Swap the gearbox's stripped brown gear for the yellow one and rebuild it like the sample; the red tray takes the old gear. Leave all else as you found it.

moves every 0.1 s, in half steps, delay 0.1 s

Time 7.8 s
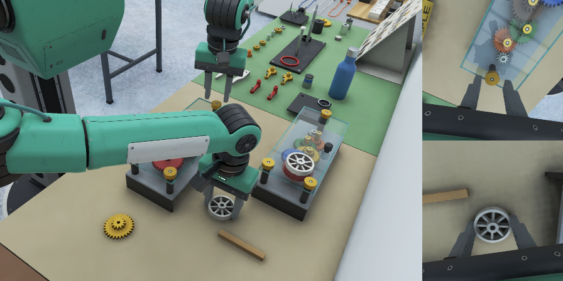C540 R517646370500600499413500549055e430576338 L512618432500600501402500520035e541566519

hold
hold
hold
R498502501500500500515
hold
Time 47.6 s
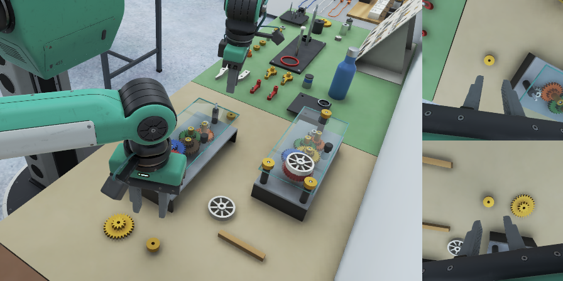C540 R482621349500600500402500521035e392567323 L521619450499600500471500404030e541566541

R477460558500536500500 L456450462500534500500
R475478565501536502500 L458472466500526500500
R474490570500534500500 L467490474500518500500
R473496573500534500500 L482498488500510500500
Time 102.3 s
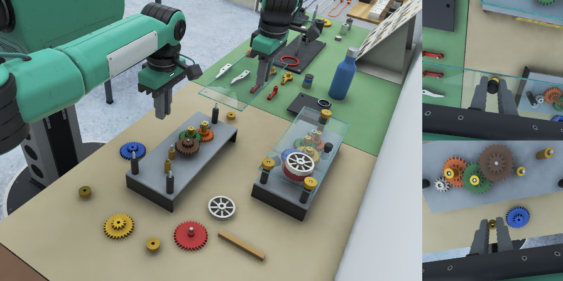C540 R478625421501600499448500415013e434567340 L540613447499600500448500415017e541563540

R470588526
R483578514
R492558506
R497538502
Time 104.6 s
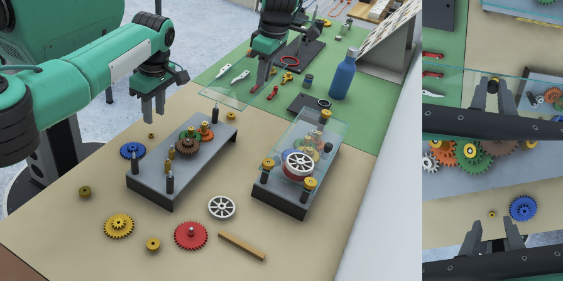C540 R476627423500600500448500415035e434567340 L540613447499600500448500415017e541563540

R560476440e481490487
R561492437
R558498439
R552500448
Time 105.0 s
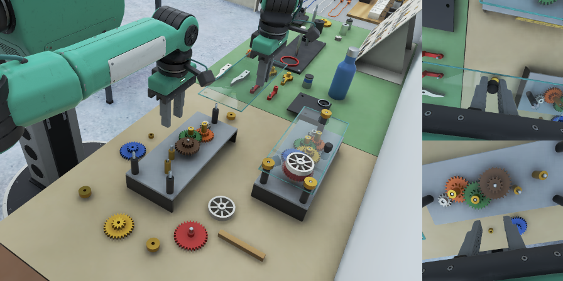C540 R488621410500600500448500415035e430564338 L541614447499600500448500415017e540564540

R533510467
R514514482
R504510492
hold
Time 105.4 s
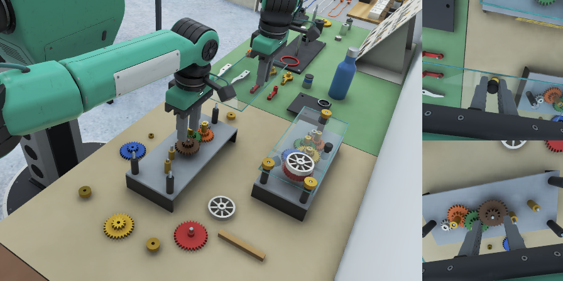C540 R497622402500600500448500415035e429566337 L541613447499600500448500415017e540564540

hold
hold
hold
R498508501500516500500
R498520501500528500500
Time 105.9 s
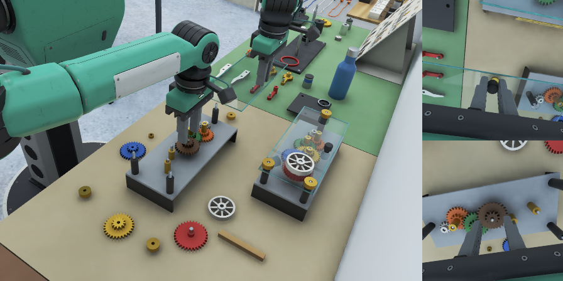C540 R497623401500600500447500415035e429567337 L540613447499600500448500415017e540564540

R498528501500522500500
R498526501499510498500
R498516501
hold
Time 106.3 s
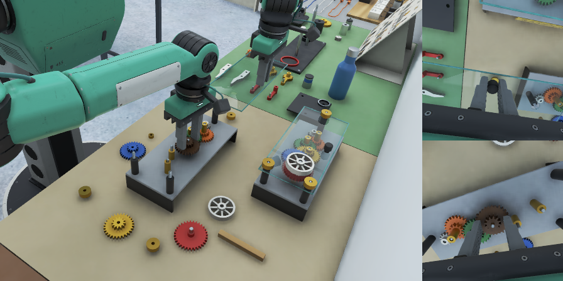C540 R497629402500600499436500423035e430569337 L541613447499600500448500415017e540564540

hold
R497498500502500499464
hold
hold
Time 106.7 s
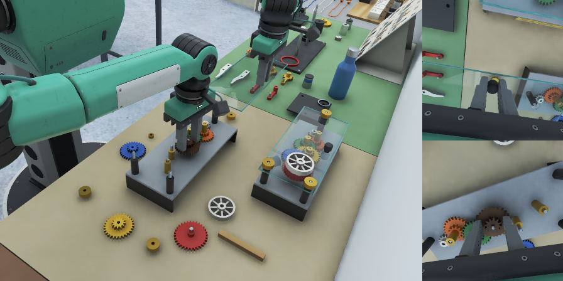C540 R497629401501600500436500423025e429570337 L541613447499600500448500415017e540564540

hold
hold
hold
R498484501
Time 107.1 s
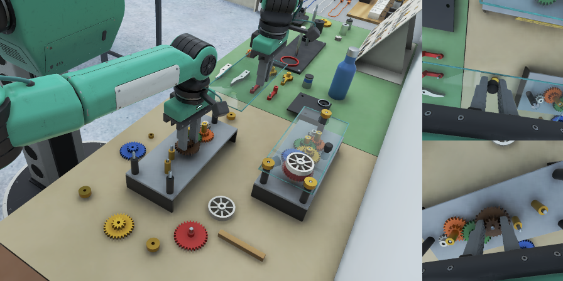C540 R497629401501600500436500423025e429570337 L541613447499600500448500415017e540564540

R498468501
R498458501
R499454496
R507446475500502500500
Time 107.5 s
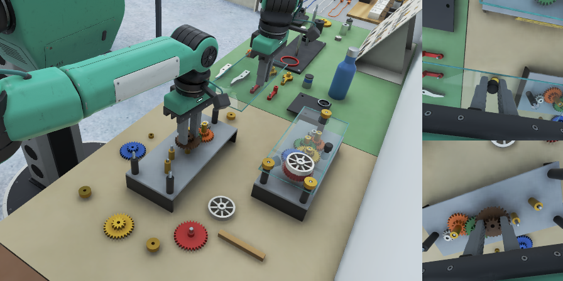C540 R497622402501600500436501423025e429566337 L540613447499600500448500415017e540564540

R518444450500504500500
R528462426499504498500e480480489
R532484411496504498500
R535494404496504498500
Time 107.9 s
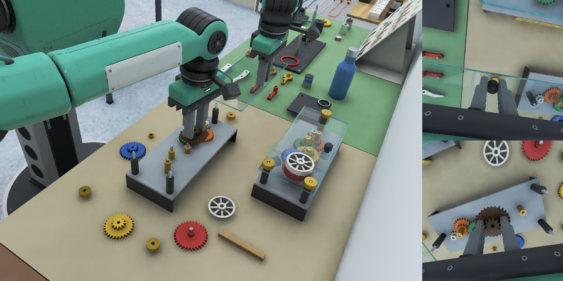C540 R502613389501600499434501425025e425562335 L540613447499600500448500415017e541563540

R536498403499504498500
R536498403498504497500
R535498404498504497500
R536498406498504497500
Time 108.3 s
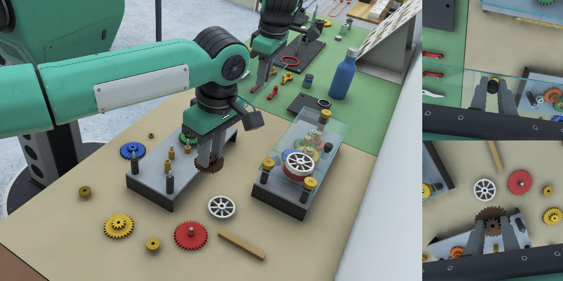C540 R509613370502600498432500427025e422562333 L541613447499600500448500415017e541564540

R538498405498504497500
R538500405498504497500
R538500405498504497500
R536498406498504497500
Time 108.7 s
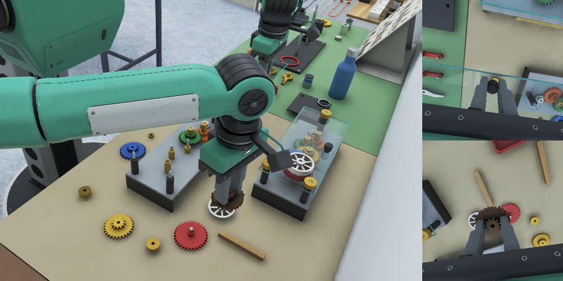C540 R518613346504600498429501429025e424564334 L540613447500600500448500415017e541563540

R536496406498504497500
R538498405496504498500
R539504406495504496500
R535524411497504495500
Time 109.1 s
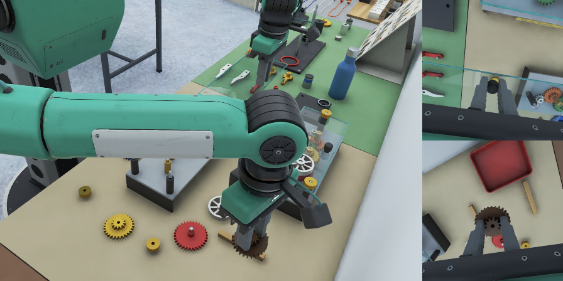C540 R526613325505600497427501431025e432564339 L540613447500600500448500415017e541563540

R530544422498504497500
R521564446496504498500
R512574469495504496500
R505562487
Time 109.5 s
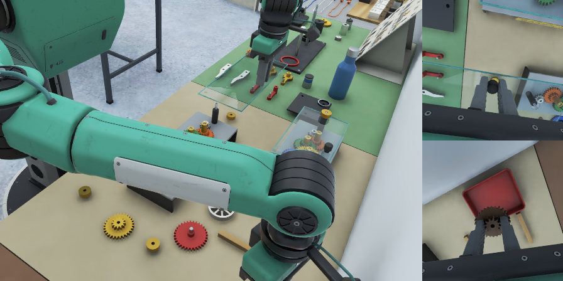C540 R532625310506600495425502434025e440571345 L541613447499600500448500415017e541563540

R500540497499502498500
R497518502
R497506502
hold
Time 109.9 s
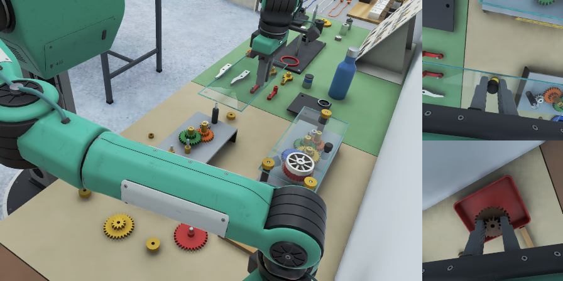C540 R533633309507600494424502434025e441574346 L540613447499600500448500415017e540563540

hold
hold
hold
R496496505
hold
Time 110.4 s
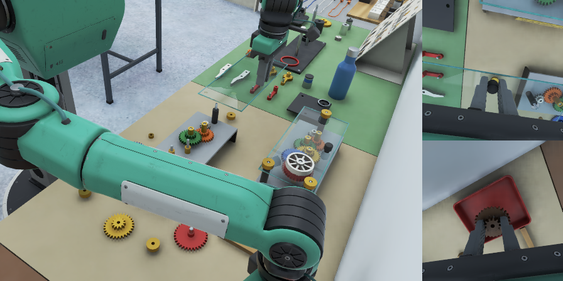C540 R533633309507600495425502434025e441574346 L540613447499600500448500415017e541563540

hold
hold
R496512501
R493528500
R493534500
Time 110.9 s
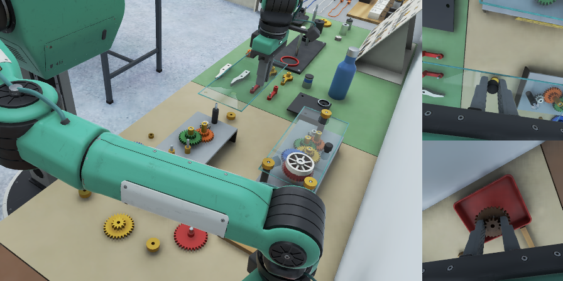C540 R533634309507600494424502434025e441574346 L540613447499600500448500415017e540563540

R494530499
R498526501
R497522502
R497512502
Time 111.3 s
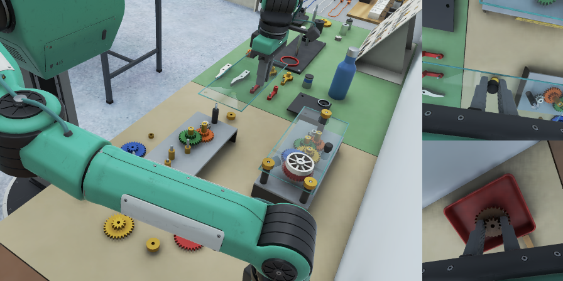C540 R532642309507600495425502434025e441579346 L540613447499600500448500415017e540563540

hold
hold
R497498502500500500511
hold
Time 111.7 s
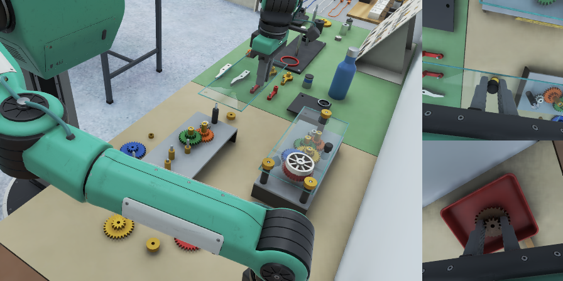C540 R532643309507600494424502434025e441579346 L540613447499600500448500415017e540563540

hold
hold
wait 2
R497472502
R493452505
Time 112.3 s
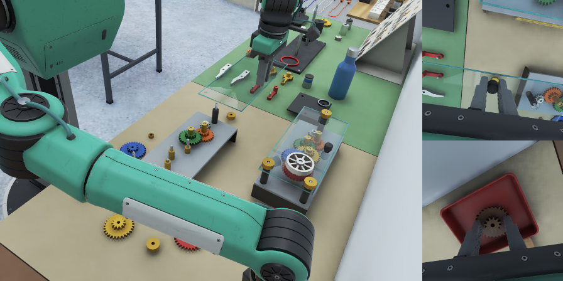C540 R532643309507600495424502434036e441579346 L540613447499600500448500415017e540563540

R469458522500496500500
R440478540501492502500
R421490551502490503500e417486441
R414494559502490503500
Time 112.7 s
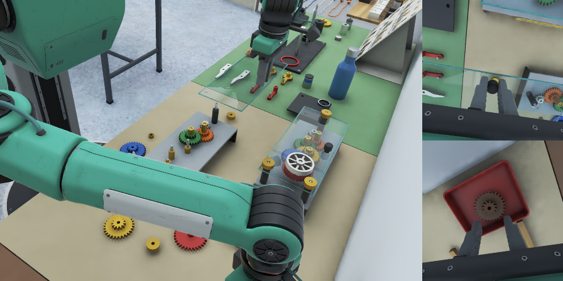C540 R526636313507600495426501432036e431575338 L541613447499600500448500415017e540563540

R409498565502488503500
R408498563502488503500
R408498563503488505500
R409500565503488505500
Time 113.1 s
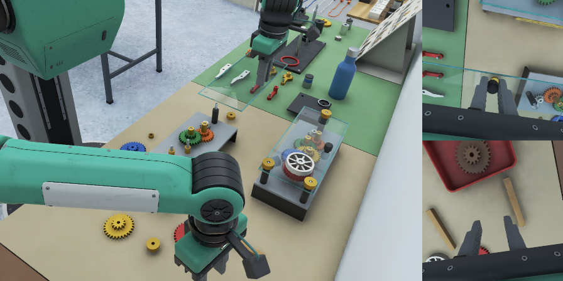C540 R508635326506600495432500426036e411573328 L540613447499600500448500415017e540564540

R409500565503490505500
R409498565503490505500
R410498564503488505500
R410500564503488505500
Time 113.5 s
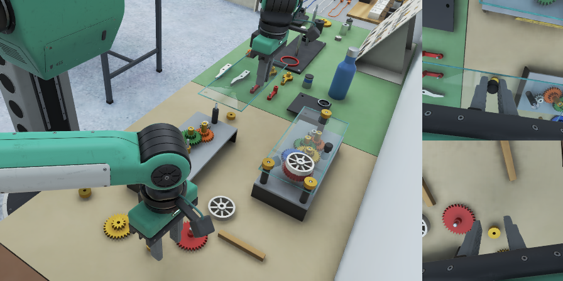C540 R488635340503600497439500421036e395573323 L540613447499600500448500415017e541564540

R412502563502488503500e443494492
R417504559502490503500
R438510544502492503500
R464522525502494503500
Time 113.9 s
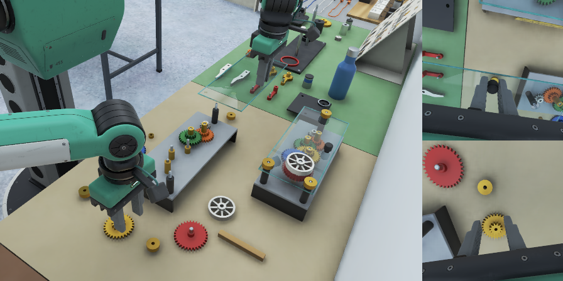C540 R470635353502600499446500416036e382572322 L540613447499600500448500415017e541564540

R485520510
R495508503
hold
hold
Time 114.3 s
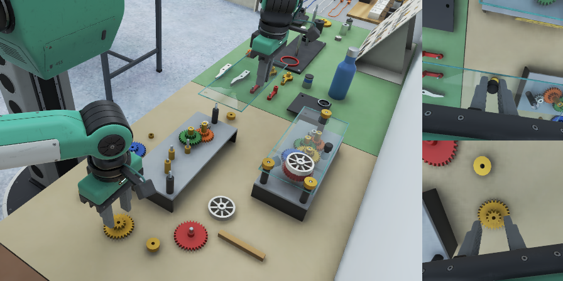C540 R465639356500600500448500415036e379573322 L540613447499600500448500415017e541564540

hold
hold
R500500500
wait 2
R500502500500512500500
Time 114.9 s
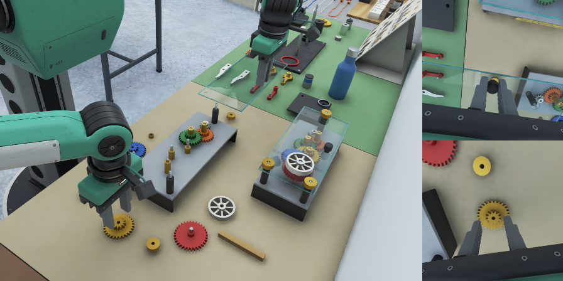C540 R465639356500600500448500415036e379573322 L540613447499600500448500415017e541564540

R500506500500522500500
R499512498500524500500
R499516498500522500500
R499516498500514500500
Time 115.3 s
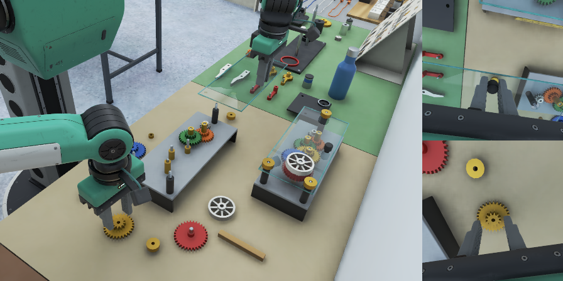C540 R466641356500600500438500422036e379574322 L540613447499600500448500415017e541564540

R498516501
hold
R500502503
hold
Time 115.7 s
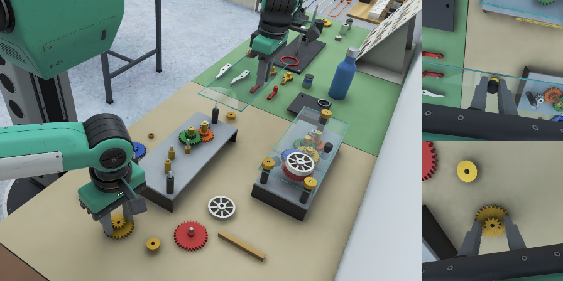C540 R465644355500600500433500426036e379576322 L540613447499600500448500415017e541564540

R498498501499500498464
hold
hold
hold
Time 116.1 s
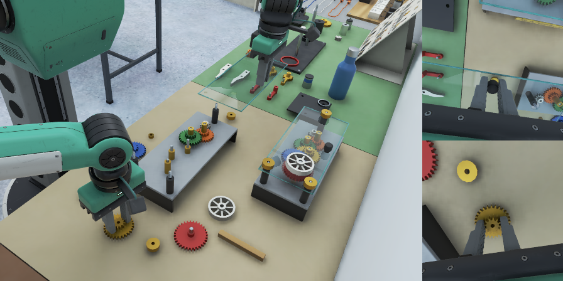C540 R466644355501600500433500426025e379576322 L540613447499600500448500415017e541564540

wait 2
R498482501
R500464503
R501440504500498500500
R503420508501494502500
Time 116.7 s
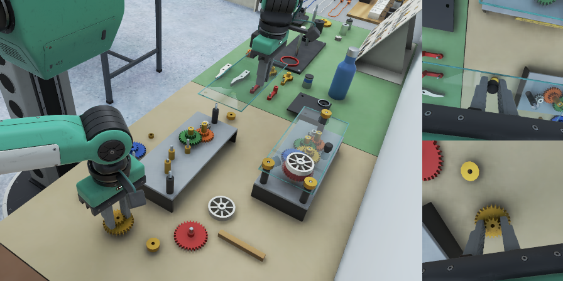C540 R466637356501600500433500426025e379574322 L540613447499600500448500415017e541564540

R512408516500492500500e521464502
R518408529500494500500e534464503
R530422545500494500500e553466506
R540442563500492500500
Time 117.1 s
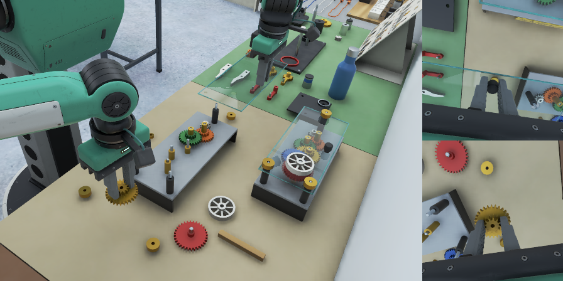C540 R470619362501600500437501422025e385566322 L540613447500600500448500415017e541563540

R548466574498492501500
R552486581500494500500
R555496584500494500500
R555498584500492500500
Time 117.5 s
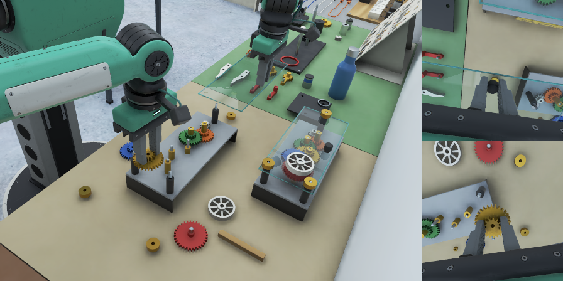C540 R480614376500600500441500419025e399563325 L541613447499600500448500415017e541563540

R554500582502492499500e592496536
R552502581502494499500e587494539
R548510574500494500500e579500539
R541522564499494498500
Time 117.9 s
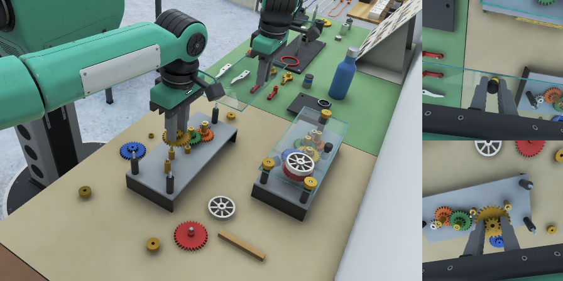C540 R493615396500600500446499416025e424562334 L540613447499600500448500415017e541563540

R525528541500496497500
R508526519502498499500
R501514504502498499500
R498504501
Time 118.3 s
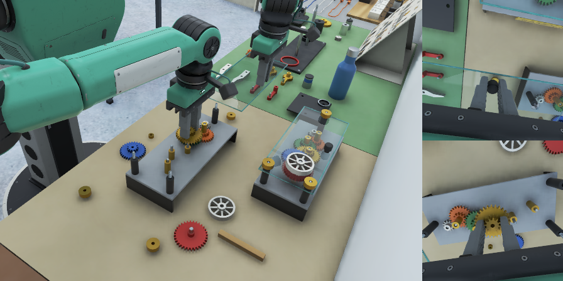C540 R497621402500600500448500415025e429565337 L540613447499600500448500415017e541563540

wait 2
R497498500
hold
R496498498
hold
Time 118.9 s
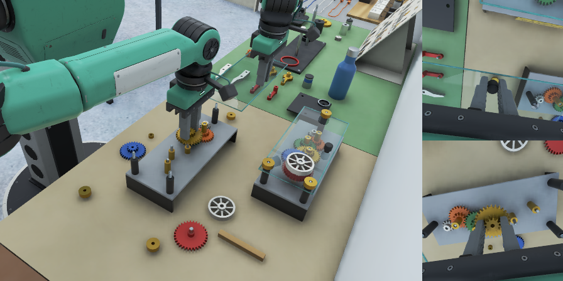C540 R497621402500600500448500415025e429565337 L541613447499600500448500415017e541563540

hold
hold
R497504502500492500500
R497510502500486500500
R496516501
